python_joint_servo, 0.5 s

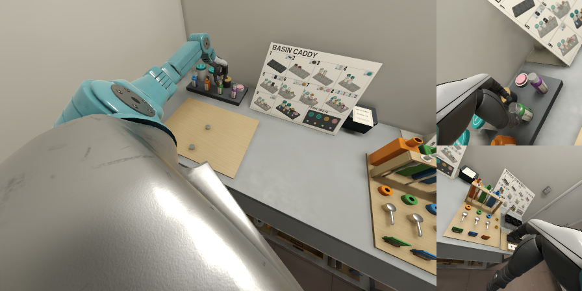R joints 37 60 0 120 61 -98 25, 461 -391 261, 0 -1 -100, 100 0 0, 96, tips 15 -12 123, 21 106 124, 4 106 125. L joints 40 57 -4 55 60 -63 -19, 519 645 98, 0 0 -100, -98 -18 0, 19, tips 15 -23 125, 15 -71 125, 6 -44 73. Torso joints 314. Base. Camera 106 59 538, 32 47 -82, 83 -56 0
right.servo_j([0.647, 1.054, 0.005, 2.088, 1.057, -1.714, 0.442])
right.gripper.move(0.096)
right.move_thumb(0.015, -0.012, 0.123)
right.move_index(0.021, 0.106, 0.124)
right.move_middle(0.004, 0.106, 0.125)
left.servo_j([0.702, 1.002, -0.070, 0.955, 1.044, -1.103, -0.336])
left.gripper.move(0.019)
left.move_thumb(0.015, -0.023, 0.125)
left.move_index(0.015, -0.071, 0.125)
left.move_middle(0.006, -0.044, 0.073)
torso.move(0.314)
base.move(0.000, 0.000, 0.000)

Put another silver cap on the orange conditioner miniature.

right.servo_j([0.646, 1.055, 0.006, 2.088, 1.058, -1.714, 0.442])
left.servo_j([0.697, 1.028, -0.061, 1.008, 1.050, -1.145, -0.304])
left.gripper.move(0.018)
left.move_thumb(0.015, -0.023, 0.124)
left.move_index(0.015, -0.070, 0.125)
left.move_middle(0.007, -0.043, 0.074)
